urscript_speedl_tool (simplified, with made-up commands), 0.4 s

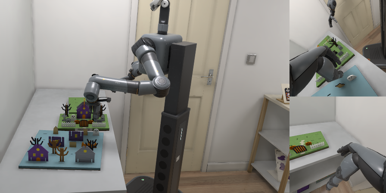R -139 687 2139, -19 85 -50, -86 10 50, 96, tips 17 -13 122, 29 106 123, 6 107 125, -18 107 121. L -216 650 1499, 0 100 3, 7 3 -100, 21, tips 16 -28 123, 25 -65 125, 6 -65 125, -13 -40 67. Base. Camera 764, 3 32 95, 100 -9 0

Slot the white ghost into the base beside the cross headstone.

right: speedl(in_tool([0.000, 0.000, 0.000, 0.00, 0.00, 0.00]), a=5)
right: rq_move(0)
right: set_thumb([0.000, 0.000, 0.000])
right: set_index([0.000, 0.000, 0.000])
right: set_middle([0.000, 0.000, 0.000])
right: set_ring([0.000, 0.000, 0.000])
left: speedl(in_tool([0.017, 0.048, 0.081, 0.00, 0.00, -0.01]), a=5)
left: rq_move(200)
left: set_thumb([0.000, 0.000, 0.000])
left: set_index([0.000, 0.000, 0.000])
left: set_middle([0.000, 0.000, 0.000])
left: set_ring([0.000, 0.000, 0.000])
set_base([0.000, 0.000, 0.000])
